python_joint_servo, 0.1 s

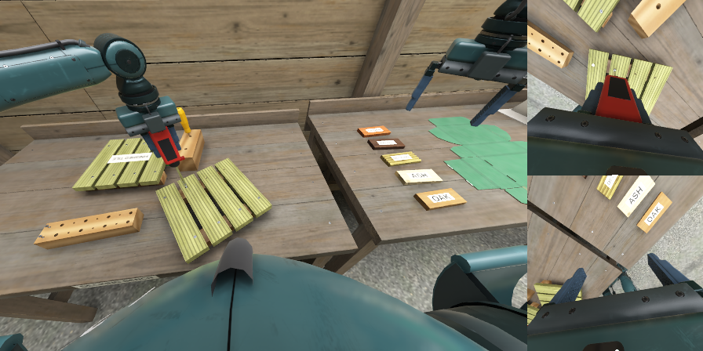R joints 121 72 -98 89 -80 111 -121, 419 -444 317, 1 1 -100, -64 -77 -1, 110. L joints 103 40 -97 91 99 -91 79, 504 198 210, 2 2 -100, 48 -88 0, 42. Torso joints 336. Base. Camera 106 -11 504, 68 -8 -73, -12 -99 0
right.servo_j([2.117, 1.250, -1.709, 1.561, -1.392, 1.942, -2.117])
right.gripper.move(0.110)
left.servo_j([1.801, 0.698, -1.694, 1.581, 1.722, -1.595, 1.375])
left.gripper.move(0.042)
torso.move(0.336)
base.move(0.000, 0.000, 0.000)

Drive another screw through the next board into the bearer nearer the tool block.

right.servo_j([2.116, 1.242, -1.710, 1.552, -1.392, 1.943, -2.118])
left.servo_j([1.776, 0.703, -1.707, 1.588, 1.702, -1.563, 1.366])
left.gripper.move(0.032)
torso.move(0.335)
